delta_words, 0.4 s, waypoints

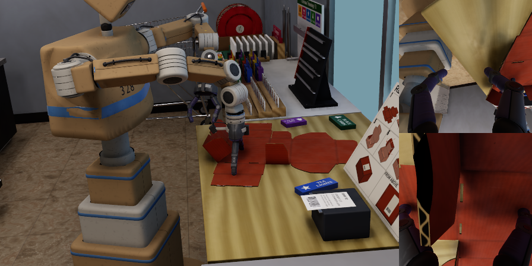R 80 673 1542, 1 100 0, 19 0 98, 126, tips 0 -102 126, 0 103 128. L -31 613 1846, -17 87 -47, 94 0 -33, 73, tips 0 46 147, 0 -45 147. Base. Camera 669, -2 34 94, 100 7 0

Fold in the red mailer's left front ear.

R left 2 down 8 near 1 tipnear 2 cw 1 tipleft 1t500500500i500497503 L right 53 near 21 tipaway 0 open 1t500500500i500500500 B500500500
